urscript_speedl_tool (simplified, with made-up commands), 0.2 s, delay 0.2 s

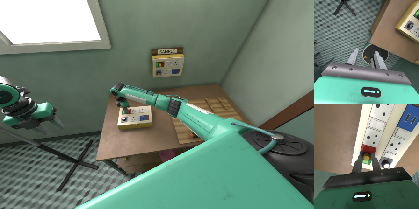R -237 630 493, 0 100 0, 55 0 -83, 27. L -432 397 211, 0 100 0, 92 1 40, 48. Base. Head -24 49. Camera 713, 0 75 66, 100 0 0

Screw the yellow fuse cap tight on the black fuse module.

right: speedl(in_tool([0.000, 0.000, 0.000, 0.00, 0.01, -1.94]), a=5)
right: rq_move(192)
left: speedl(in_tool([0.000, 0.000, 0.000, 0.00, 0.00, 0.00]), a=5)
left: rq_move(143)
set_base([0.000, 0.000, 0.00])
set_head([0.00, 0.00])
